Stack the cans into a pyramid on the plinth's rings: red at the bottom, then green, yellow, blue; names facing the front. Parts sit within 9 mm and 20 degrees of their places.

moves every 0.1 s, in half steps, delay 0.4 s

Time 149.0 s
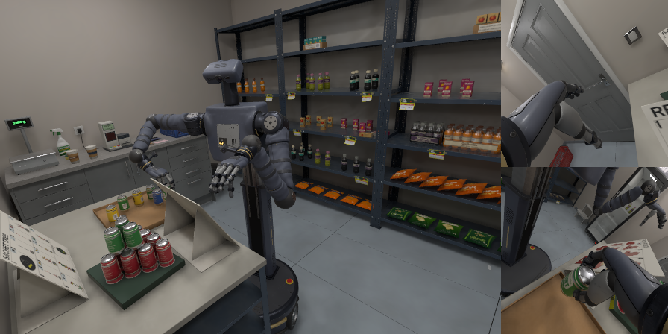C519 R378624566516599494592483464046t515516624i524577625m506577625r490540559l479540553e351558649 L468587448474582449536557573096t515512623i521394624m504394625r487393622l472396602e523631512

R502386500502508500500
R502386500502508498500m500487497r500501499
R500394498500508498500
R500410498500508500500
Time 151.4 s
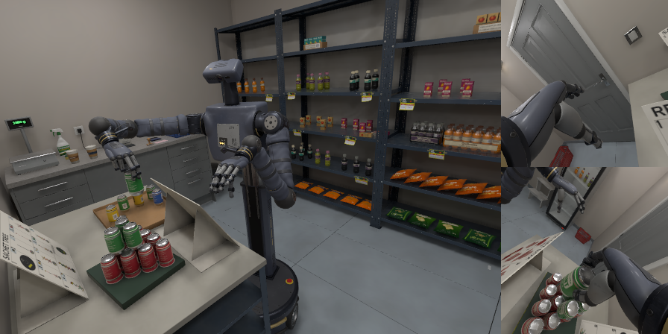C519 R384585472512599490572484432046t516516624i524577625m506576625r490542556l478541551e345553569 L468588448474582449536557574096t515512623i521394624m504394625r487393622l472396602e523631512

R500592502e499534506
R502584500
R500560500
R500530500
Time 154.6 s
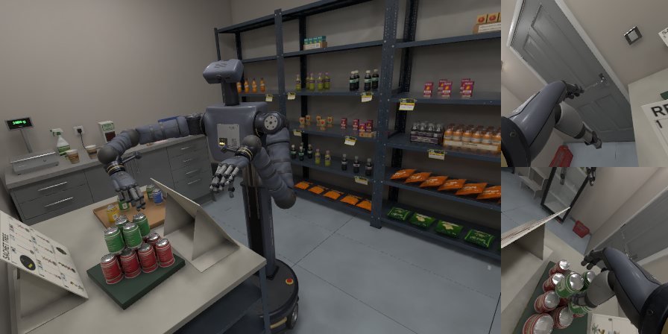C519 R380604480510599490571486431062t515508624i524585625m506585625r490541566l479539559e342563575 L468587448474582449536557574096t515512623i521394624m504394625r487393622l472396602e523631512

R460482628505486503500
R459484626505486503500
R457482626504488501500
R458482628504488501500
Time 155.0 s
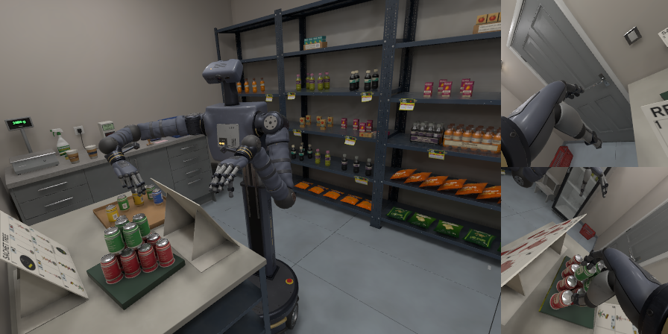C519 R371600507509599492577488437062t515508624i524585625m506585625r490541566l478539559e337561599 L468587448474582449536557573096t515512623i521394624m504394625r487393622l472396602e523631512

R460482628503486504500
R460482628503486504500
R460482628505488503500
R457486626505488503500
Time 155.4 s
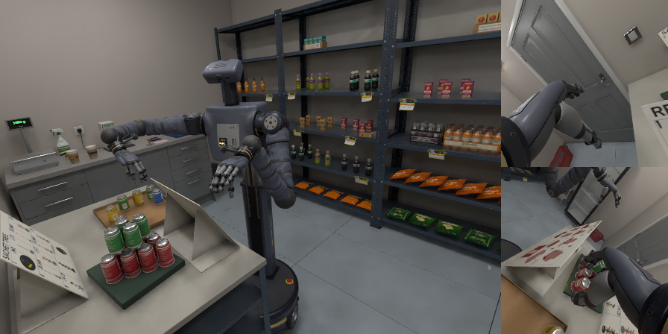C519 R361597534507600494582491444062t515508624i524585625m506585625r490541566l478539559e340559623 L468587448474582449536557573096t515512623i521394624m504394625r487393622l472396602e523631512

R457490626505486503500e544498581
R458508628502486502500e549502574
R457534626502486502500
R457558626505488503500
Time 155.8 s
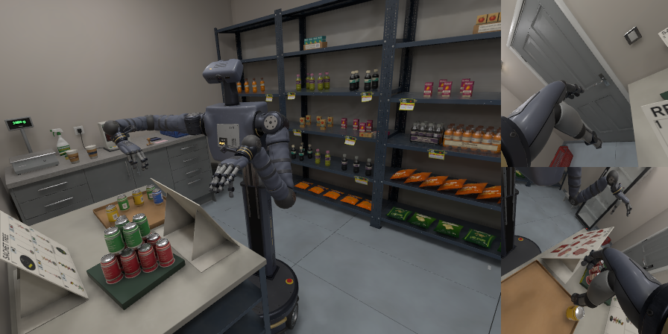C519 R354594558505600496587494451062t515508624i524585625m506585625r490541566l478539559e348557644 L468587448474582449536557573096t515512623i521394624m504394625r487393622l472396602e523631512

R458574628505488505500
R460582622503486504500
R464584609503486504500
R472588585503490504500e515504513
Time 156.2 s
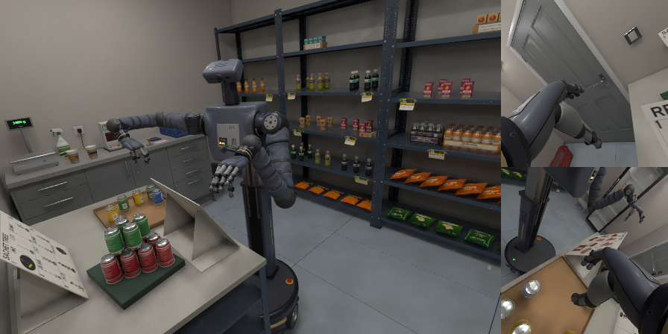C519 R343602589503600498592497460062t515508624i524585625m506585625r490541566l478539559e359556659 L468587448474582449536557573096t515512623i521394624m504394625r487393622l472396602e523630512

R483592550503492504500
R492592520
R499590504
R500572500
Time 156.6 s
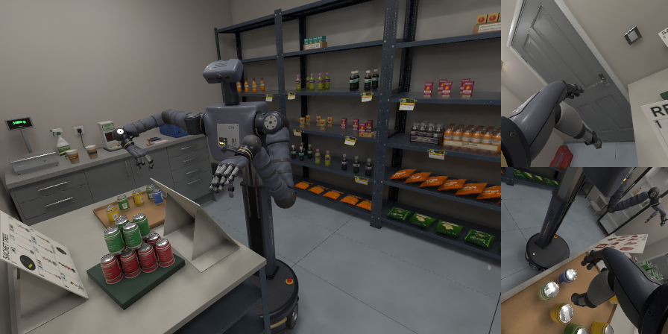C519 R337618609501600499594499467062t515508624i524585625m506585625r490541566l478539559e367556666 L468587448474582449536557573096t515512623i521394624m504394625r487393622l472396602e523630512

R500544500
R500520500
hold
R502500500
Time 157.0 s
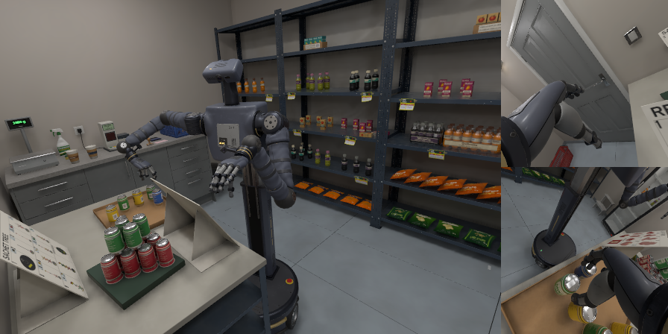C519 R336638612500600500595500469062t515508624i524585625m506585625r490541566l478539559e363557663 L468587448474582449536557573096t515512623i521394624m504394625r487393622l472396602e523630512

hold
hold
R500522500
R500544500500498500500t500501500i500499500
R498546500m500499500
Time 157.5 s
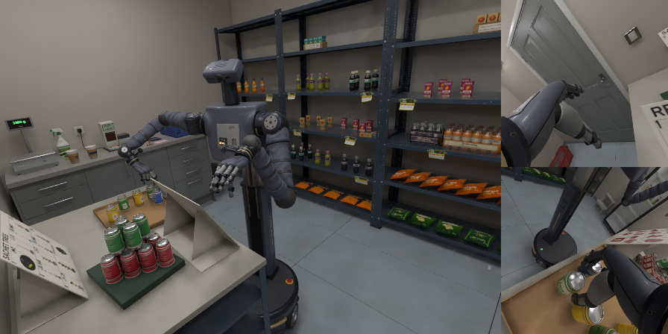C519 R336639612500600500595500469062t515508624i524585625m506585625r490541566l478539559e362557662 L468587448474582449536557573096t515512623i521394624m504394625r487393622l472396602e523630512

R500536500t500504500i500495500m500496500
R500522500t500512500i500488500m500488500
R502510500i500488500m500488500
Rt500511500i500489500m500489500
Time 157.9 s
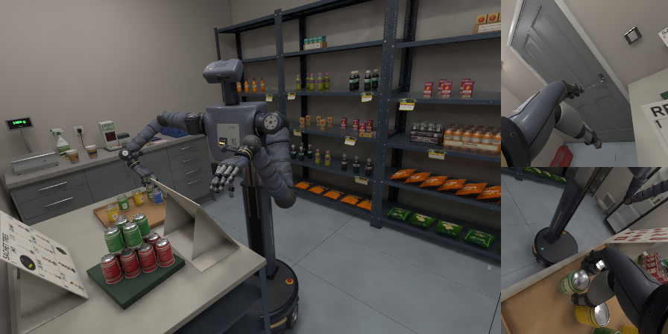C519 R336647612500600500595500470061t515509624i524584625m506585625r490541566l478539559e360558660 L468587448474582449536557573096t515512623i521394624m504394625r487393622l472396602e523630512

Rt500504499i499498499m500499499
Rt501515498i498495499m500495498r500500498l501501498
R498502500t502525495i498491498m500491496r500500497
Rt502527494i498488498m500488496l501501497
